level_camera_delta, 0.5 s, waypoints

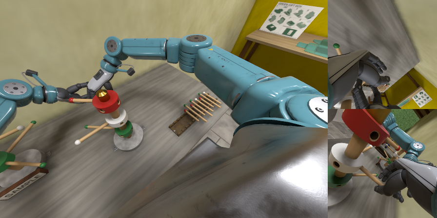R -264 366 321, -13 98 -12, -72 -17 -67, 24, tips 15 27 125, 22 66 125, 4 66 125. L -315 341 379, 74 0 67, 3 -100 -3, 20, tips 15 -29 124, 21 -64 126, 4 -64 125. Base. Head -36 53. Camera 582, 0 80 60, 100 0 0

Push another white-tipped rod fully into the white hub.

R509474498500501499501t500501500i500499500m500499500 L524501481499501499501t500500500i500500500m499499501 B500500500
